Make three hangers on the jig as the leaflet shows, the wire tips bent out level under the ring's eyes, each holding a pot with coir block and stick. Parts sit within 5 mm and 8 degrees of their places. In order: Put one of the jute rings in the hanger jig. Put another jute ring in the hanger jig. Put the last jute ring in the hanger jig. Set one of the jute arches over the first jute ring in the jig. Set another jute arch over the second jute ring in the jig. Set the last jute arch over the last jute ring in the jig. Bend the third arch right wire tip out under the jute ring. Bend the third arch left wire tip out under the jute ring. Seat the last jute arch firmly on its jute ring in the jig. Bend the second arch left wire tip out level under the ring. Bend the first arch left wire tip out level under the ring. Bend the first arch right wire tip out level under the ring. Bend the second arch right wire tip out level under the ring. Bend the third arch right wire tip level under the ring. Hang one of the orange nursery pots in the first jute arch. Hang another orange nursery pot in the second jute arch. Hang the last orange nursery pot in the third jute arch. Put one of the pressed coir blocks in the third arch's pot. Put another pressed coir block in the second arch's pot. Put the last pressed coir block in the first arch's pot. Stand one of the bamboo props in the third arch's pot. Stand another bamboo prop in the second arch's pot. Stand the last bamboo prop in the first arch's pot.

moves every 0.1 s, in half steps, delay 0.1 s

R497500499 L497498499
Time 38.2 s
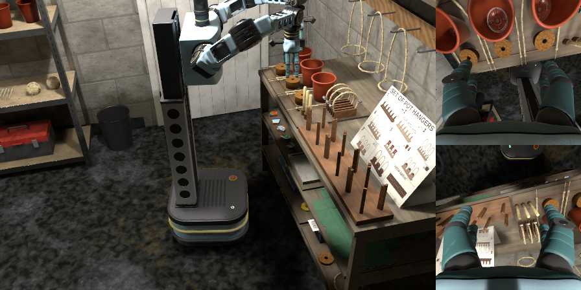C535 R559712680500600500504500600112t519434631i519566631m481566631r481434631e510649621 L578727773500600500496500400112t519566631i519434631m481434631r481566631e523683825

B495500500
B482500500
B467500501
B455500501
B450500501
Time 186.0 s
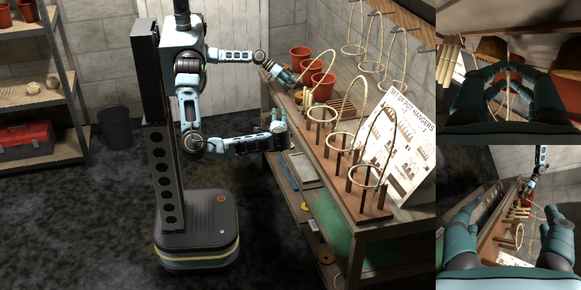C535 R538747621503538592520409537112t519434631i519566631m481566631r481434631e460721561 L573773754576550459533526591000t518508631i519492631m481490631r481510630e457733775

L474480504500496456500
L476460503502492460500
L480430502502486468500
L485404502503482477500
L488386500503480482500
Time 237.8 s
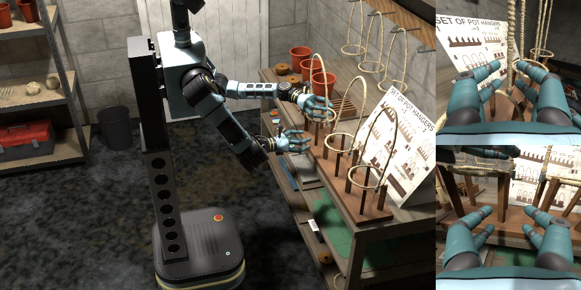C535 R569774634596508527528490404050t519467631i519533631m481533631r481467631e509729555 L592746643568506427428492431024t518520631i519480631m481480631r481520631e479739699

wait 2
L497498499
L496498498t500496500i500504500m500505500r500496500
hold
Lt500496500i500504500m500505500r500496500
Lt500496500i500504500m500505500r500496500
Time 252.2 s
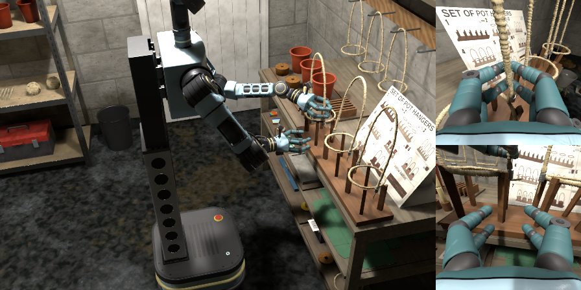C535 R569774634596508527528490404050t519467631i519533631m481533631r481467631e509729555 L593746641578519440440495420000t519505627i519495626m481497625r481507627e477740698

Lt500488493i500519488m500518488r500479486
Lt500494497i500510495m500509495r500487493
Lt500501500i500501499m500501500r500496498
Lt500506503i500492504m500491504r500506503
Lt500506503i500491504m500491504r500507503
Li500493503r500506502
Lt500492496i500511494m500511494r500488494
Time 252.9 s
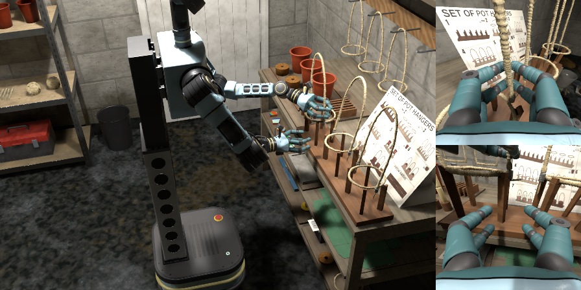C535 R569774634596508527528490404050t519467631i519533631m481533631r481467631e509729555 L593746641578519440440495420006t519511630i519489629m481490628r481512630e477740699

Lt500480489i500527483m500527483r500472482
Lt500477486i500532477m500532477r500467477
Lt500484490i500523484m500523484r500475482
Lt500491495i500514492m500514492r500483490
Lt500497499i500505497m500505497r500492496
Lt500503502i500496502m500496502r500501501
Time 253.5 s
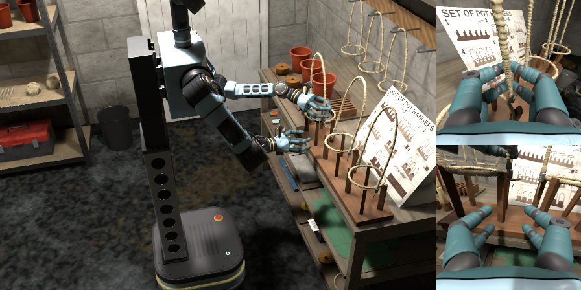C535 R569774634596508527528490404050t519467631i519533631m481533631r481467631e509729555 L593746641578519440440495420000t519506627i519495625m481497625r481507627e477740698

Lt500507503i500491504m500491504r500507503
hold
Lt500497498i500504498m500505498r500495497
Lt500484492i500522487m500522487r500477487
Lt500476486i500533477m500532476r500467476
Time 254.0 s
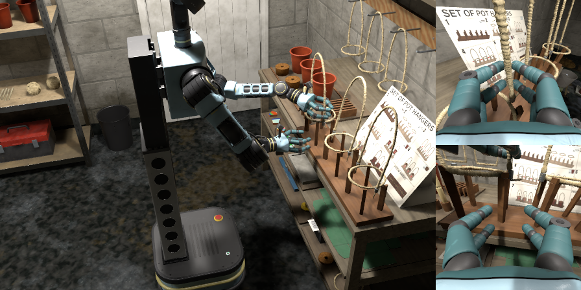C535 R569774634596508527528490404050t519467631i519533631m481533631r481467631e509729555 L593746641578519440440495420006t519511629i519489628m481490628r481511629e477740699

Lt500482489i500526481m500526480r500472479
Lt500488493i500518488m500518488r500479486
Lt500494497i500510495m500509495r500488493
Lt500501500i500501499m500501499r500497498
Lt500507503i500491504m500492504r500506503
Li500490504m500491504r500507503
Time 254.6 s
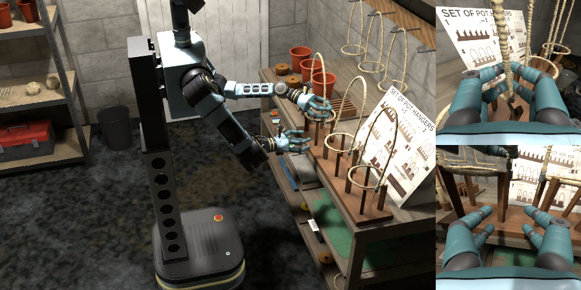C535 R569774634596508527528490404050t519467631i519533631m481533631r481467631e509729555 L593746641578519440440495420000t519507627i519495626m481496625r481508627e477740698

Lt500504502i500493503m500493503
Lt500491496i500512494m500511494r500488494
Lt500480489i500528483m500527483r500472483
Lt500477486i500532477m500532477r500467476
Lt500484490i500523484m500523484r500475482
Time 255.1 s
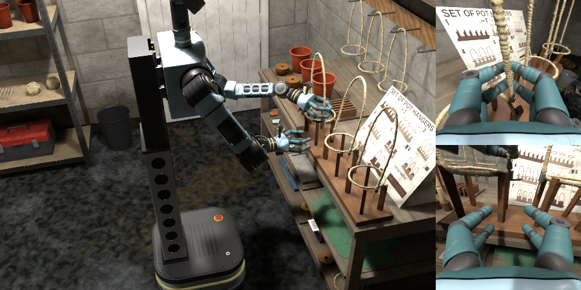C535 R569774634596508527528490404050t519467631i519533631m481533631r481467631e509729555 L593746641578519440440495420000t519506627i519495626m481496625r481507627e477740699

Lt500491495i500515491m500514491r500483489
Lt500497499i500506497m500505497r500492496
Lt500503502i500497502m500496502r500501501
Lt500507503i500491504m500491504r500507503
hold
Lt500498500i500501500m500501500r500498499
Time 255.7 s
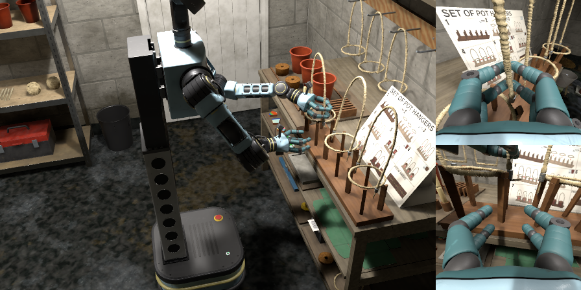C535 R569774634596508527528490404050t519467631i519533631m481533631r481467631e509729555 L593746641578519440440495420001t519509629i519492627m481493627r481509628e477740699

Lt500485493i500520489m500520489r500479489
Lt500476486i500532477m500532477r500467477
Li500527480
Lt500488493i500519488m500518488r500479486
Lt500494497i500510494m500510494r500487493
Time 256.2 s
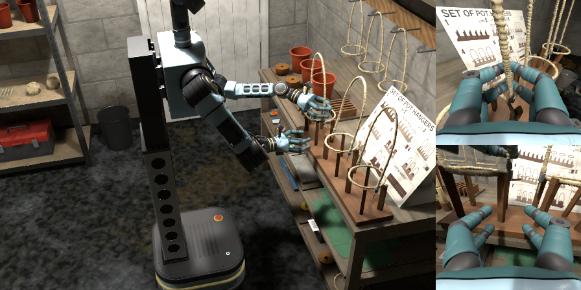C535 R569774634596508527528490404050t519467631i519533631m481533631r481467631e509729555 L593746641578519440440495420000t519505627i519495625m481497625r481507627e477740698

Lt500501500i500501499m500501499r500496498
Lt500506503i500492504m500492504r500506503
Lt500507503i500491504m500491504r500507503
Lt500505502m500493503
Lt500492496i500511494m500511494r500488494
Lt500480489i500527483m500527483r500472483
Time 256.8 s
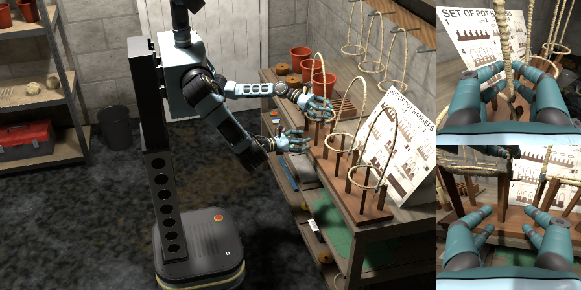C535 R569774634596508527528490404050t519467631i519533631m481533631r481467631e509729555 L593746641578519440440495420009t519512630i519488629m481489629r481513630e477740699

Lt500477486i500532477m500532477r500467476
Lt500483490i500524483m500524483r500474481
Lt500490495i500516491m500516490r500481488
Lt500496498i500507496m500507496r500490494
Lt500502501i500498501m500498501r500499499
Lt500507503i500490504m500491504r500507503
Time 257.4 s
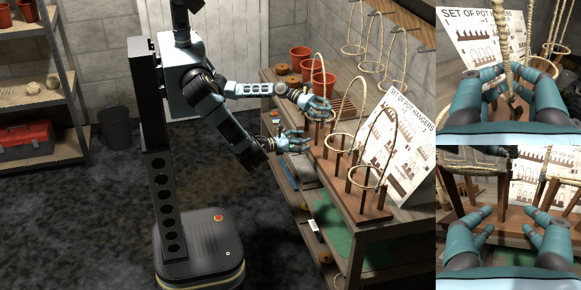C535 R569774634596508527528490404050t519467631i519533631m481533631r481467631e509729555 L593746641578519440440495420000t519506627i519495625m481497625r481507627e477740698

hold
Lt500499500i500501500m500501500r500498499
Lt500486493i500520490m500519489r500480489
Lt500477486i500533478m500532477r500467477
Lt500482489i500527481m500526481r500472480
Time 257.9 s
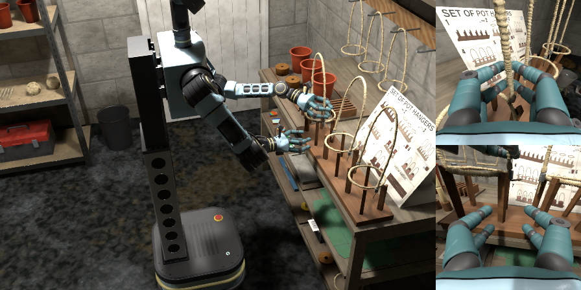C535 R569774634596508527528490404050t519467631i519533631m481533631r481467631e509729555 L593746641578519440440495420000t519506627i519495626m481496626r481507627e477740698

Lt500489494i500517489m500517489r500480488
Lt500495498i500508495m500508495r500489494
Lt500501501i500499500m500499500r500498499
Lt500507503i500491504m500491504r500507503
hold
Lt500499499i500502499m500501499r500498498
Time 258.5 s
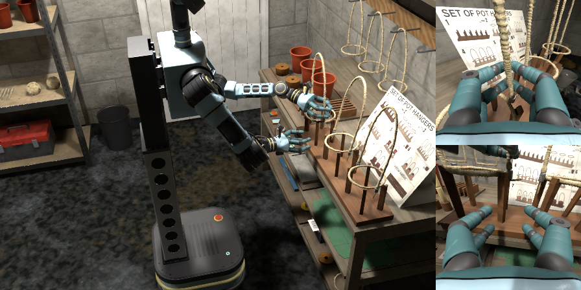C535 R569774634596508527528490404050t519467631i519533631m481533631r481467631e509729555 L593746641578519440440495420006t519511629i519489628m481491628r481511629e477740699

Lt500485492i500521488m500520488r500480488
Lt500476485i500533476m500532476r500467476
Lt500482489i500526481m500526481r500472480
Lt500488494i500517489m500517489r500480488
Lt500495498i500509495m500508495r500489494
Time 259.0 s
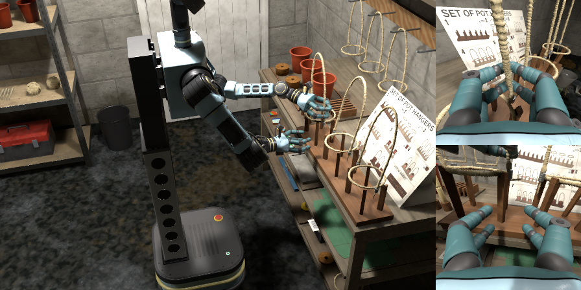C535 R569774634596508527528490404050t519467631i519533631m481533631r481467631e509729555 L593746641578519440440495420000t519506626i519496625m481497625r481507626e477740698

Lt500501501i500499500m500499500r500498499
Lt500507503i500490504m500490504r500508503
hold
Lt500499500i500502500m500502500r500497500
Lt500485493i500521489m500521489r500479489
Lt500476486i500533477m500533477r500466477
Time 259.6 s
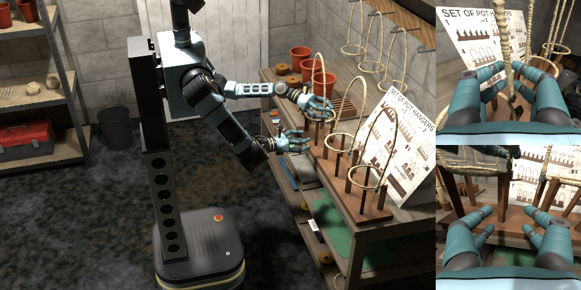C535 R569774634596508527528490404050t519467631i519533631m481533631r481467631e509729555 L593746641578519440440495420006t519511629i519488628m481490628r481512629e477740699

Lt500481488i500527480m500527480r500472479
Lt500488493i500518488m500517488r500480487
Lt500495497i500509495m500509495r500488493
Lt500501501i500500499m500499500r500497499
Lt500507503i500490504m500490504r500507503
hold
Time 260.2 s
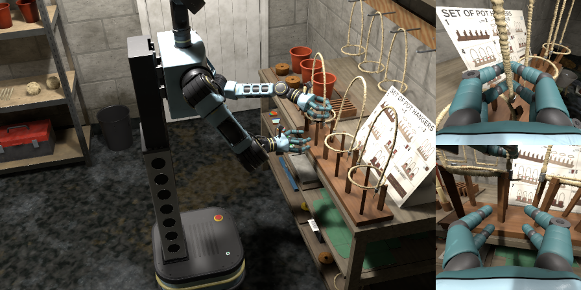C535 R569774634596508527528490404050t519467631i519533631m481533631r481467631e509729555 L593746641578519440440495420000t519507627i519495626m481496626r481508627e477740699

Lt500504502i500494503
Lt500490495i500514493m500513493r500487493
Lt500479488i500530481m500529481r500471481
Lt500477486i500532477m500532477r500468477
Lt500485491i500522485m500522485r500476483
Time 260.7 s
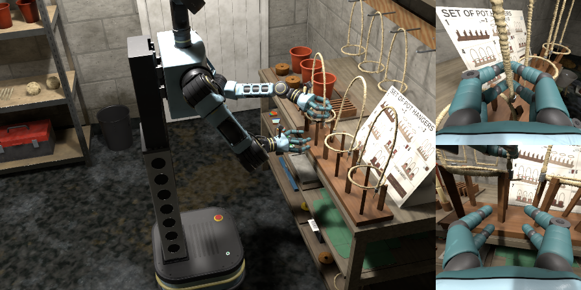C535 R569774634596508527528490404050t519467631i519533631m481533631r481467631e509729555 L593746641578519440440495420000t519506627i519495626m481496625r481507627e477740698

Lt500491496i500514492m500513493r500484491
Lt500497499i500505497m500504498r500493496
Lt500504502i500496502m500495502r500502501
Lt500507503i500491504m500491504r500507503
hold
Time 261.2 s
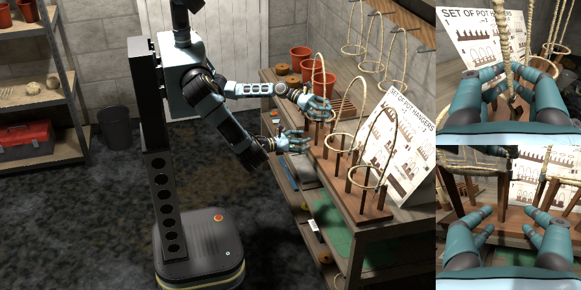C535 R569774634596508527528490404050t519467631i519533631m481533631r481467631e509729555 L593746641578519440440495420000t519508628i519493627m481494626r481509627e477740699

Lt500497499i500503499m500504499r500496499
Lt500484492i500521488m500521488r500478488
Re521486508 Lt500476485i500533476m500533476r500466476
Re541472518 Lt500482488i500527480m500527480r500472479
Re556462528 Lt500488493i500519488m500518488r500479486
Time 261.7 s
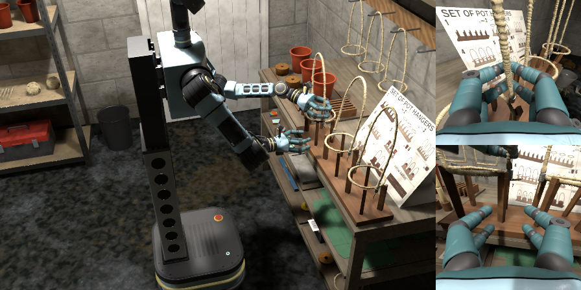C535 R569774634596508527528490404050t519467631i519533631m481533631r481467631e510729555 L593746641578519440440495420000t519505626i519495625m481497625r481507627e477740698

Re559456533 Lt500494497i500510494m500510494r500487492
Re557454538 Lt500501500i500501499m500501499r500497498
Re543462533 Lt500507503i500492503m500492503r500506502
Li500491504m500491504r500507503
Lt500502501i500497501m500497501r500501500
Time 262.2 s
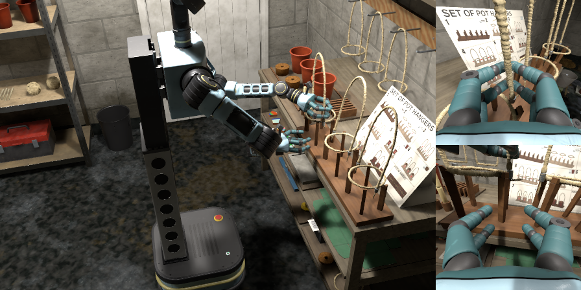C535 R569774634596508527528490405050t519467631i519533631m481533631r481467631e522720562 L593746641578519440440495420005t519511629i519490628m481491627r481511628e477740699

Lt500488494i500516491m500516491r500483491
Lt500478487i500531479m500531479r500469479
Lt500480488i500529480m500528479r500471479
Lt500487493i500519488m500519487r500478486
Lt500493497i500511494m500510494r500487492
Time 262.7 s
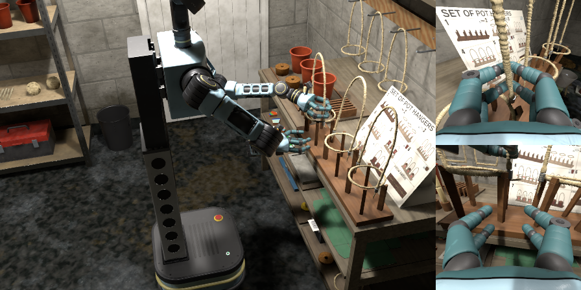C535 R569774634596508527528490404050t519467631i519533631m481533631r481467631e522719562 L593746641578519440440495420000t519506626i519496625m481497625r481507627e477740698

Lt500499500i500502499m500501499r500496498
Lt500506503i500492504m500492504r500505503
Lt500507503i500491504m500491504r500507503
Lt500505502
Lt500491496i500512494m500512494r500487494
Lt500479489i500528482m500528482r500471482
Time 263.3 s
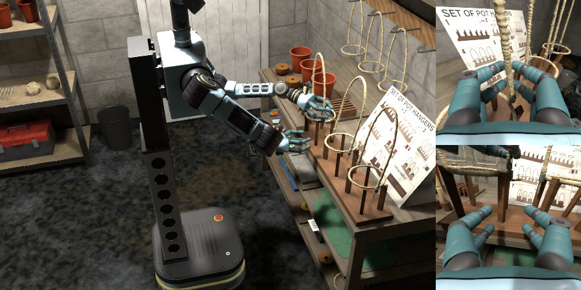C535 R569774634596508527528490404050t519467631i519533631m481533631r481467631e522719562 L593746641578519440440495420008t519512630i519488629m481489628r481513629e477740699

Lt500477486i500532477m500532477r500468477
Lt500485491i500522485m500522485r500476483
Lt500491495i500513492m500513491r500484490
R500496504497500499500t500490500i500510500m500510500r500491500 Lt500494497i500510494m500509494r500488492
R504486514492500498500t500482500i500518500m500518500r500482500 Lt500502500i500500499m500500499r500497498
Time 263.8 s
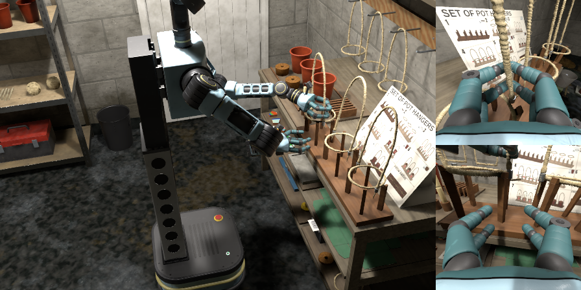C535 R569774634596508527528490404051t519467631i519533631m481533631r481466631e522719562 L593746641578519440440495420000t519506627i519495625m481497625r481507627e477740698

R509476523487500498500 Lt500513503i500488504m500487504r500510503
R513470530485500497500 L497498502501504502500t500517505i500482506m500480506r500516505
R514468531484500496500 L495498503502506503500t500513504i500485505m500484505r500514504
R515468533484498496500m500502500 L495498503502508503500t500505501r500508502
R516470530485498495500 L494498501500508504500i500498501m500498501r500502501
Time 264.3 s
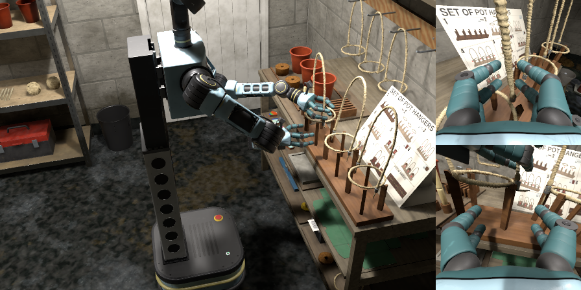C535 R572769640596509526528480406085t519449631i519550631m481550631r481449631e524717565 L593746642576520438438495422027t519522631i519479631m481479631r481521631e478740700

R520474526488500495500 L494500501500510504500t500498499m500501500r500499500
R524480521491500496500 L494500501500510504500t500498500i500501500
R525488515 L495500503502510503500i500502500m500502500r500498500
R527494510 L495498503502510503500
R527496507 L494498501502510503500t500499500
